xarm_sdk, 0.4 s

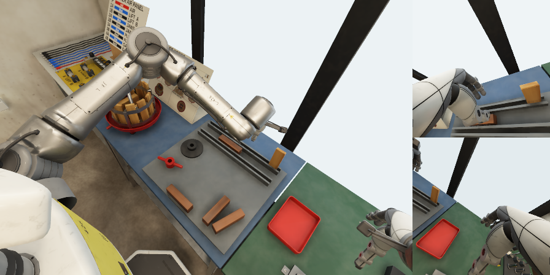R 558 -361 305, 0 0 -100, 100 0 0, 104, tips 9 -10 133, 25 112 135, 7 113 135, -11 113 131. L 728 43 189, -1 1 -100, -92 -40 0, 35, tips 14 -25 134, 26 -76 135, 7 -77 136, -11 -43 71. Base. Camera 211 -175 782, 47 44 -77, 71 -70 3
right.set_servo_cartesian([558.0, -361.3, 304.5, -179.8, 0.0, 90.0])
right.set_gripper_position(850)
right.move_thumb(8.8, -10.0, 133.1)
right.move_index(24.9, 112.3, 134.9)
right.move_middle(6.5, 112.7, 135.3)
right.move_ring(-11.4, 113.1, 131.3)
left.set_servo_cartesian([728.3, 42.5, 188.7, 179.9, 0.7, -66.7])
left.set_gripper_position(285)
left.move_thumb(14.4, -25.3, 134.2)
left.move_index(26.0, -75.9, 135.2)
left.move_middle(6.6, -76.6, 135.7)
left.move_ring(-10.7, -43.4, 71.0)
base.move(0.0, 0.0, 0.0)

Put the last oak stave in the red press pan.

right.set_servo_cartesian([557.9, -361.2, 304.5, -179.9, 0.0, 90.0])
left.set_servo_cartesian([759.0, -45.8, 182.2, 180.2, 0.0, -83.4])
left.set_gripper_position(287)
left.move_thumb(14.4, -24.6, 134.1)
left.move_index(26.0, -75.9, 135.9)
left.move_middle(6.5, -76.7, 135.7)
left.move_ring(-10.7, -43.7, 71.5)
